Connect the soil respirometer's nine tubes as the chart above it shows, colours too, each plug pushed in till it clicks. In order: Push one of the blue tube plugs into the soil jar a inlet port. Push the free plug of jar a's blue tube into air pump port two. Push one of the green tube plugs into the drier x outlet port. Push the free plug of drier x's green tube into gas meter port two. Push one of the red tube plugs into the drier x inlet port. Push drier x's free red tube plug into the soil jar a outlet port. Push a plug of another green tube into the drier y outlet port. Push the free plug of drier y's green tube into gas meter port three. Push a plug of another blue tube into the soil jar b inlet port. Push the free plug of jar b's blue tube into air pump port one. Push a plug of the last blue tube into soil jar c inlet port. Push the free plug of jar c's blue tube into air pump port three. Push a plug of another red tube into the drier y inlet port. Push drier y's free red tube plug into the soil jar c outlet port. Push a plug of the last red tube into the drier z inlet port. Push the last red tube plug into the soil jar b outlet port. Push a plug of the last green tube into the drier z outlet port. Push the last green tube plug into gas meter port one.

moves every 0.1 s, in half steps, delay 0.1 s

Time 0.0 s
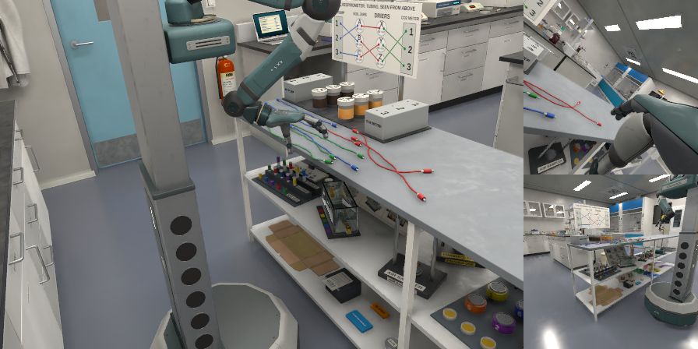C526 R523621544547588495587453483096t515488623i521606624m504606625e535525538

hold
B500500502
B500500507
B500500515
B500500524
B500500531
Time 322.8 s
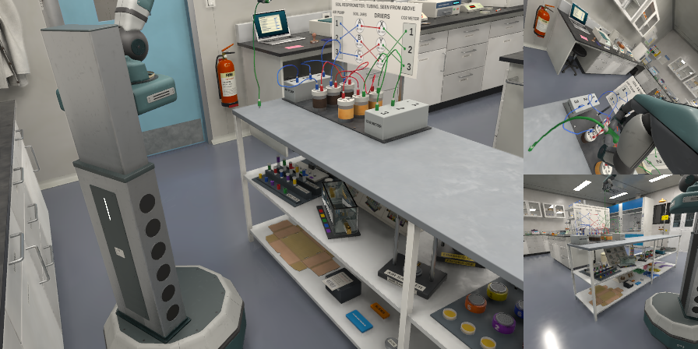C526 R501538710504600496564501577003t518533607i519557607m506545563e423476623

R516550503
R516556491500502500500
R517560480500504500500
R520562471502506499500
R521562462502508499500
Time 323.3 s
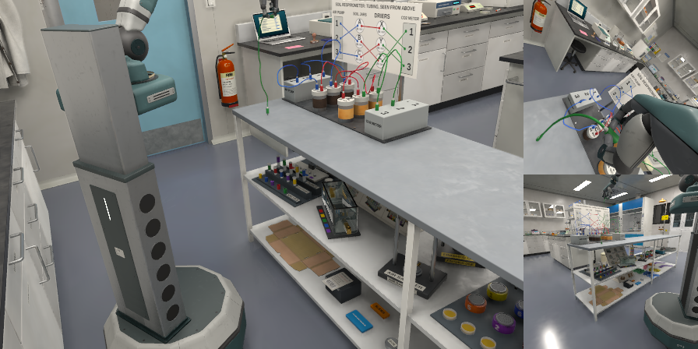C526 R506554709504600496565501576003t518533607i519557607m506545563e427479626

R523560455500508500500
R527558454500508500500
R529558451500510500500
R528556449500510500500
R527554447500510500500
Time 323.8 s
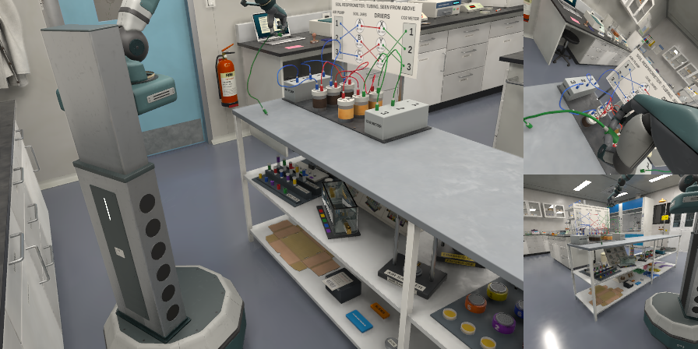C526 R512570697503600496572500570003t518533607i519557607m506545563e431481624

R528556449500510500500
R530556449500510500500
R529556447500510500500
R527554447500510500500
R527556447500510500500
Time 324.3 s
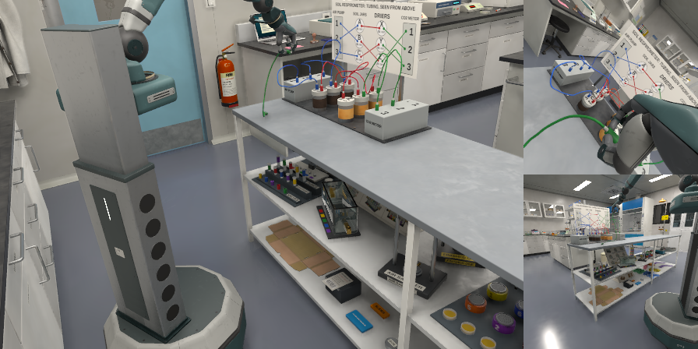C526 R520585683503600496578500562003t518533607i519557607m506545563e437484623

R528556449500510500500
R530556449500510500500
R529556447500510500500
R527556447500510500500
R527556447500510500500
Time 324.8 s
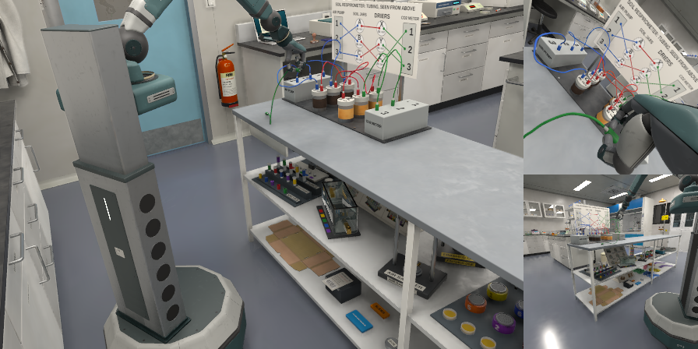C526 R527601670502600495584501555003t518533607i519557607m506545563e445489621

R528556449500510500500
R528556449500510500500i500496498
R527556447500510500500
R526556450500510500500
R528558449501510497500
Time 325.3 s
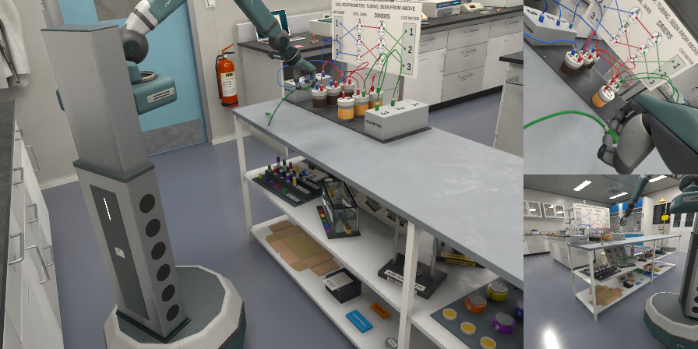C526 R535616656502600495589501546003t518533607i519557607m506545563e455497619

R528558449501510497500
R526558450500510500500
R526556450500510500500
R525556452500510500500
R523556455500508500500
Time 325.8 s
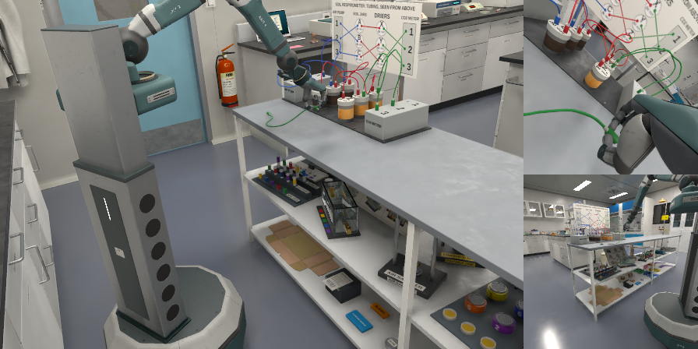C526 R542632643501600495593501537003t519533607i519557607m506545563e464508615

R522554455499508498500
R519552460499506498500
R516548465500506500500
R514544470500506500500
R513538475
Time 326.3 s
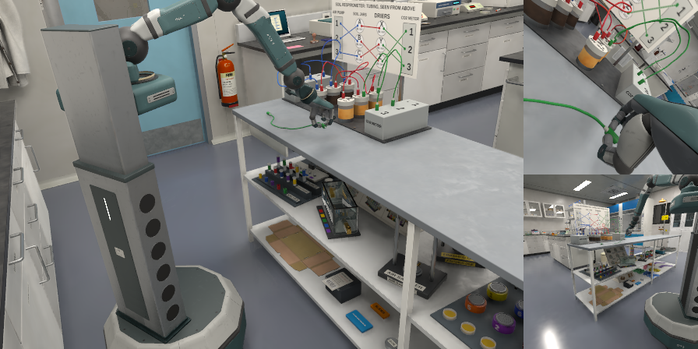C526 R547647633501600495595501531003t519533607i519557607m506545563e471521611

R512534477500504500500
R509530481500504500500
R506524486
R505518490499502498500
R504516492
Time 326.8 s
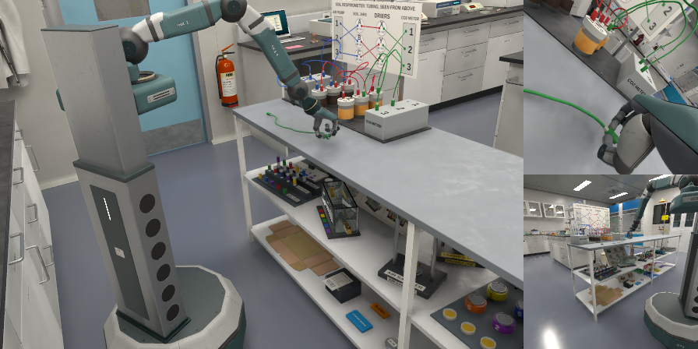C526 R550655628501600495596501528003t519533607i519557607m506545563e474529609

R503512497
R499508498
hold
R500502500t500505498
hold
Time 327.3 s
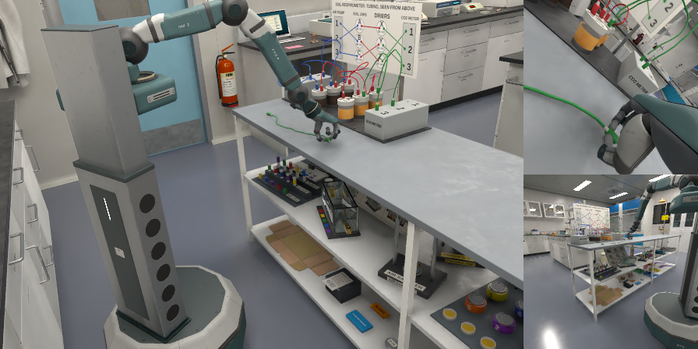C526 R550657627501600495596500528003t519533607i519557607m506545563e475531608

hold
R500498500
hold
hold
R500508500t500503499i501497499
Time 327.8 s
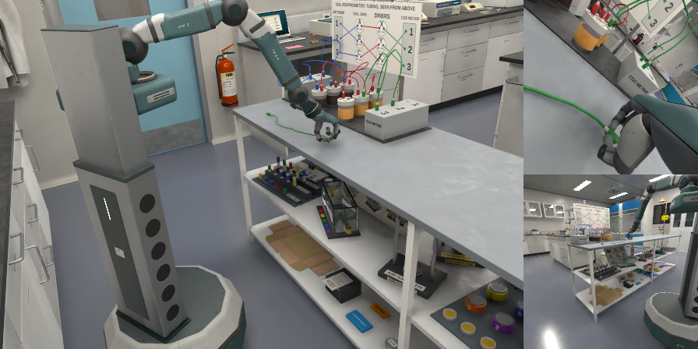C526 R550657627501600495596500528003t518533607i519557607m506545563e475532608

R500514500m500500501
R500516500t499502499i500498499m500500503
R500514500m500499504
R498512501
R500510500t500502499m500500502
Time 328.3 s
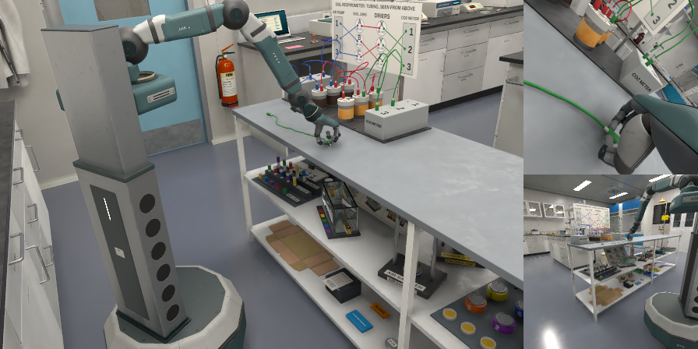C526 R550661627501600495596500528003t517533607i518558608m506544566e475534608

hold
R500502500
R500502500495492497500
R501502502488482495500
R501502502481472493500
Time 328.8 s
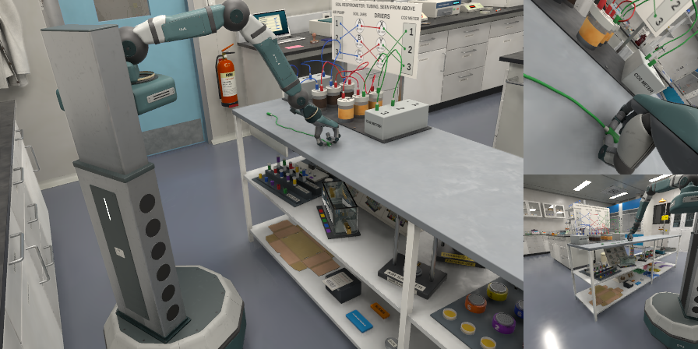C526 R550662627503600492595500532003t517533607i518558607m506544567e475535609

R500502500476466491500
R498502501475464487500
R498502501474464485500
R498502501474464483500
R498502501475466481500
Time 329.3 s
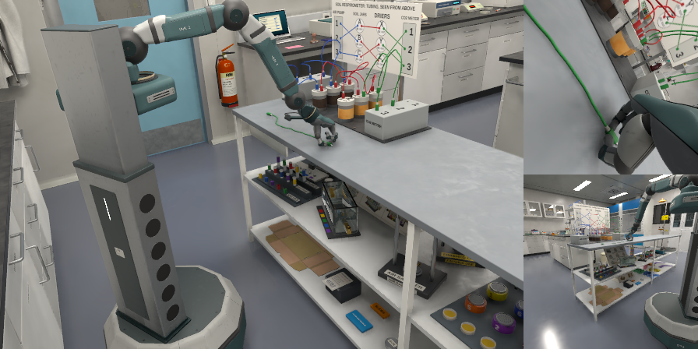C526 R551661627520594474580500560003t517533606i518558607m506544567e475535610

R498502501476468476500
R498502501475468474500
R498502501475472474500
R500502500477476474500
R500502500482480476500
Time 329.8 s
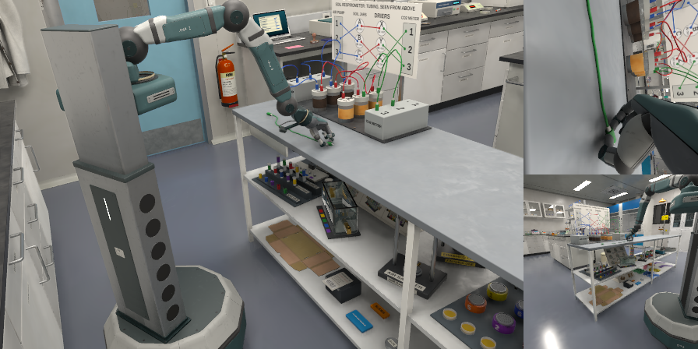C526 R552661627549579463560500580003t517533606i518558607m506544567e475537612

R498500501488486481500
R500500500492492488500
R499502498
R499502498500500500500
hold
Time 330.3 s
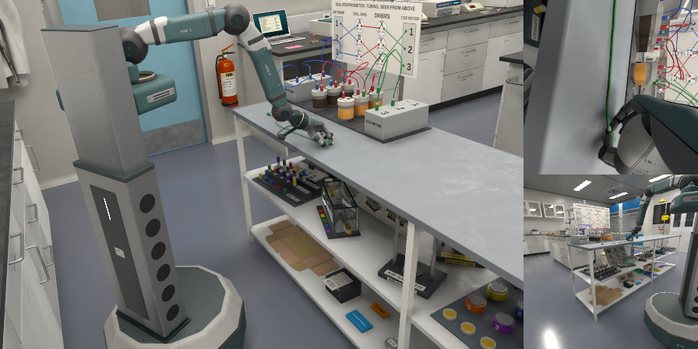C526 R552660627561569462553501585003t517533607i518558608m506544567e475539612

Rt501503499i501496499m500500501
R500498500t501506497i501493497
R500494500t501510495i502490494m500500499
R500486500t501511495i502489494m500500497
R500476500502502499500t501508496i502493496
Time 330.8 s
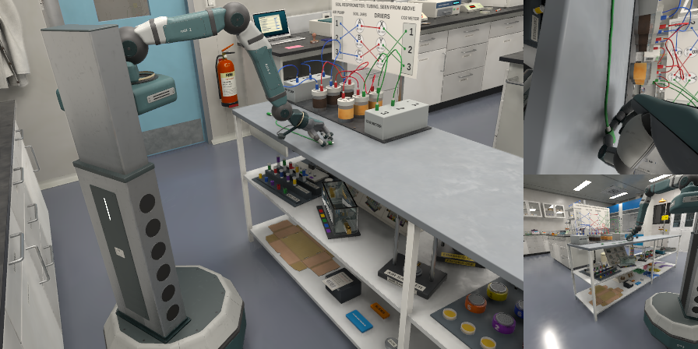C526 R552659627560570462553501585003t518533607i518558607m506544567e475538612

R496462499511508507500m500500497
R488456495519518515500i501493496m500501498
R486456494527524519500
R484464495530530522500
R482468495533532523500
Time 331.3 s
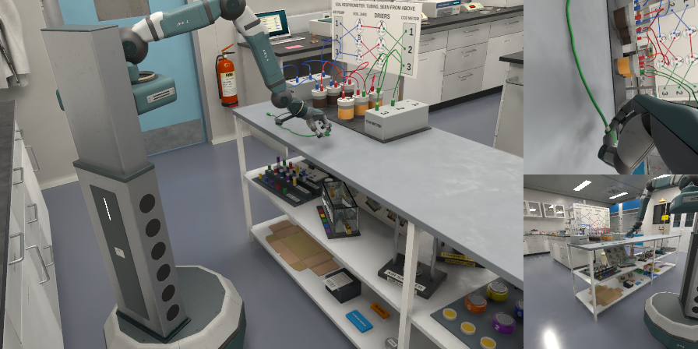C526 R549650626547582466565494576003t518534606i518557607m506545563e473527611

R480470496531532524500
R482470495530534522500
R481472493529534520500
R479474494529536518500
R480476496530536516500
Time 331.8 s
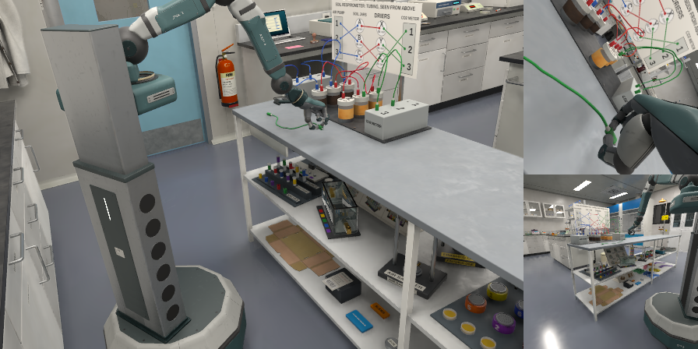C526 R542642625520596482587491549003t518534606i518557607m506545563e469516609

R480476496531538513500
R480478496532538509500
R480478498532538507500
R480480498533536504500
R480480498534536500500
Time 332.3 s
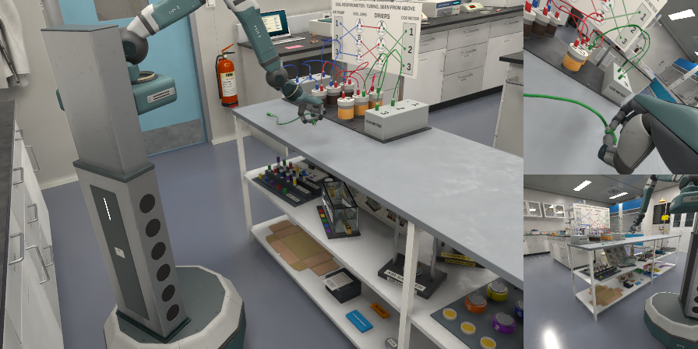C526 R537636626509599507599490513003t518534606i518557607m506545563e466509606

R480482498535536497500
R481484500537534497500
R481486500536534495500
R481486500537532492500
R481486500539530490500
